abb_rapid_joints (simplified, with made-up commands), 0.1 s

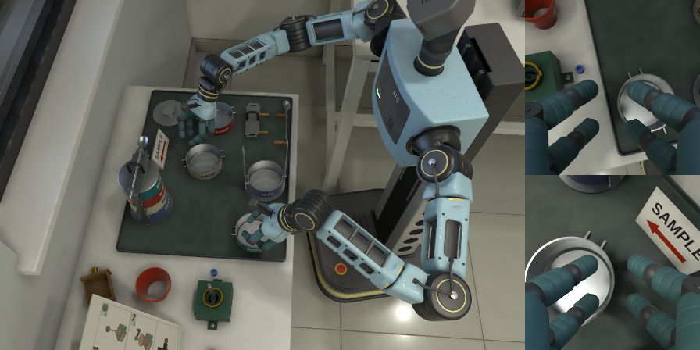R joints 53 29 -47 83 -123 70 -94, 631 -111 101, 43 37 -82, 64 -77 -1, 22, tips 19 -19 131, 19 20 131, -19 20 131, -19 -20 131. L joints 46 74 -38 125 -106 71 -69, 496 250 198, 52 -24 -82, -43 -90 0, 21, tips 18 19 131, 19 -19 131, -19 -19 131, -19 19 131. Torso joints 718. Base. Camera 548 710 1260, -8 -50 -87, -99 15 0
T_ROB_R: MoveAbsJ [52.7,29.4,-47.1,83.1,-123.3,70.3,-93.6], v10, fine, tool0;
T_ROB_R: g_MoveTo 22.0;
T_ROB_R: Set_thumb [18.6,-18.7,131.3];
T_ROB_R: Set_index [18.6,19.6,131.4];
T_ROB_R: Set_middle [-18.6,19.6,131.4];
T_ROB_R: Set_ring [-18.6,-19.6,131.4];
T_ROB_L: MoveAbsJ [46.1,73.9,-37.7,125.5,-106.0,71.4,-69.2], v10, fine, tool0;
T_ROB_L: g_MoveTo 21.4;
T_ROB_L: Set_thumb [18.2,18.7,130.5];
T_ROB_L: Set_index [18.6,-18.8,130.9];
T_ROB_L: Set_middle [-18.6,-19.2,131.3];
T_ROB_L: Set_ring [-18.6,18.6,130.7];
Set_torso [718.5];
Set_base [0.0,0.0,0.0];

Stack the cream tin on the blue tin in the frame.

T_ROB_R: MoveAbsJ [52.3,28.1,-47.9,81.3,-124.2,68.4,-94.1], v100, fine, tool0;
T_ROB_R: g_MoveTo 21.9;
T_ROB_R: Set_thumb [18.6,-18.8,131.3];
T_ROB_R: Set_index [18.6,19.5,131.5];
T_ROB_R: Set_middle [-18.6,19.5,131.5];
T_ROB_R: Set_ring [-18.6,-19.5,131.4];
T_ROB_L: MoveAbsJ [46.4,80.7,-33.8,118.4,-96.2,70.0,-79.4], v300, fine, tool0;
T_ROB_L: Set_index [18.6,-18.9,130.9];
T_ROB_L: Set_middle [-18.6,-19.3,131.2];
T_ROB_L: Set_ring [-18.6,18.7,130.6];
Set_base [0.0,0.1,0.0];
